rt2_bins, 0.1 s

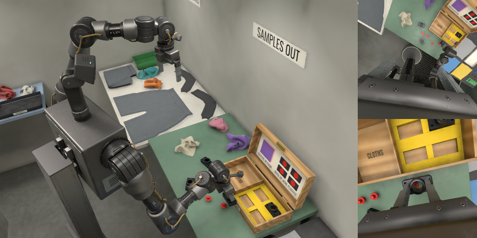R 497 -349 104, 25 -8 -97, -32 -95 -1, 39. L 456 -38 680, 0 0 -100, 0 -100 0, 110. Base. Camera -250 -1035 1376, 47 64 -61, 76 -64 -9

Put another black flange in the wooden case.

0 142 122 128 128 128 128 198 128 128 128 128 128 128 0 128 128 128
